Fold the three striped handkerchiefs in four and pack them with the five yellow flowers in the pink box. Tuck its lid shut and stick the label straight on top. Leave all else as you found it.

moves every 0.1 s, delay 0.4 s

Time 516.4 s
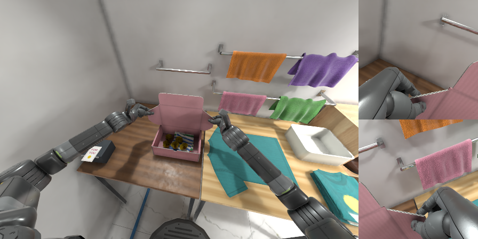C544 R543614370446557562573494568000t515542624i516555626m507545563r490543557l478541551e596612263 L461613387572557539543507410000t516460624i517447626m506455563r490457556l478459551e387592284 E508542

R493499500496504504500 L507498499495495499500
R494499500496505504500 L507498499496495499500
R494499499497505503500 L507498499496495498500
R494499499497505503500 L506498499497495498500
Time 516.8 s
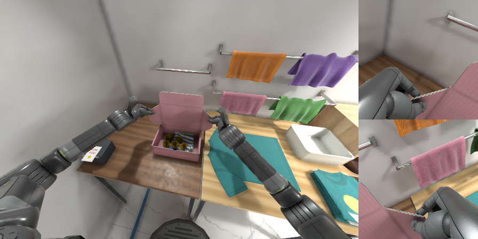C544 R541613370449558564578500563000t515542624i516555626m507545563r490543557l478541551e593613265 L462613387571558541550500413000t516460624i517447626m506455563r490457556l478459551e389593285 E508542

R493499499498505503500 L506498498497495498500
R493499499498506503500 L506499498497495499500
R493500498498506503500 L506499498497494499500
R494500498497504502500 L506499498497495499500
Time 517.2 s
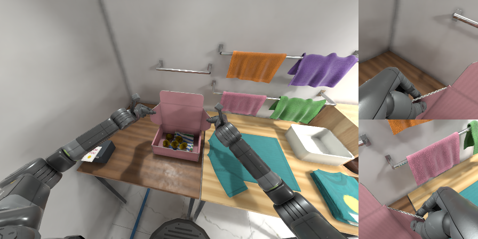C544 R540613370451558565582506556000t516542624i516554626m507545563r490543557l478541551e589614267 L464613387569559542556494417000t516460624i517447626m506455563r490457556l478459551e392595287 E508542

R494500498498503502500e493499506 L506499498498496498500
hold
hold
hold
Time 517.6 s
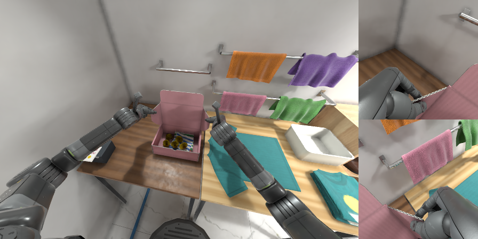C544 R539613370455558568587510549000t516541624i516554626m507545563r490543557l478541551e584616269 L465613386567559546562490422000t517460624i517447626m506455563r490457556l478459551e394596288 E508542

R497500500499501501500t504512496m500500499r499500499l500501499 L504499498499499500500t505487495i502515494
R496500499499503501500t503511497i503484494 L504499498498498500500t505488495i502514495
R494500499499505502500 L505499498498496499500i502513496
R493500498498506502500t503511496i502485494 L504499498498494499500t504488496
R493499498498507502500t502511496 L505498497498493499500t504488496i502512496
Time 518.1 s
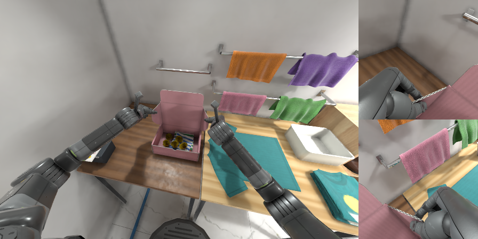C544 R538613369456558568588512546000t516541624i516554626m507545563r490543557l478541551e583615270 L465613386566558547564488424000t517460624i517448626m506455563r490457556l478459551e396597289 E508542

R493499498498508502500t501510496 L506498496498492499500t504488496i502510496
R492500499498509502500i502486495 L507498496498492499500e510503506
R492500499498509502500i502487495 L506499496497493499500e510503506
R492500498499508502500 L507499497498492498500e511505506
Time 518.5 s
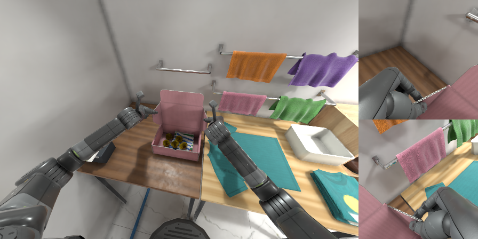C544 R537613369460558570590514540000t517540625i518554626m507545563r489543556l478542551e579616271 L466613386564559549568486428000t517462624i517448626m506455563r490457556l478459551e398598289 E508542

R492501498500508502500 L507500497499492498500
R491501498501508502500 L508500496500491498500
R491501499501508502500 L508499495499491498500
R491501499500508503500 L509500496499491497500
